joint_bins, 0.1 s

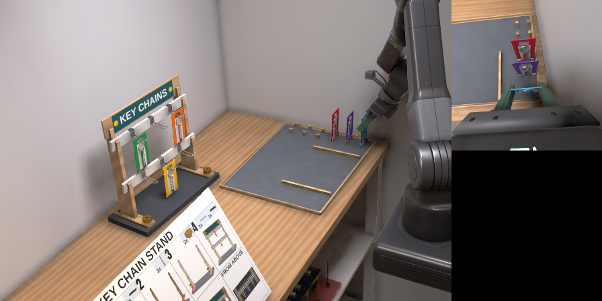R joints 58 44 90 50 37 -96, 386 -410 84, 56 -1 -83, -2 -100 0, 51. Torso joints 489. Base. Camera -242 1352 1107, 47 -72 -51, -86 -51 -8

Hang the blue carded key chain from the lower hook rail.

126 123 129 124 130 135 95 128 128 128 128
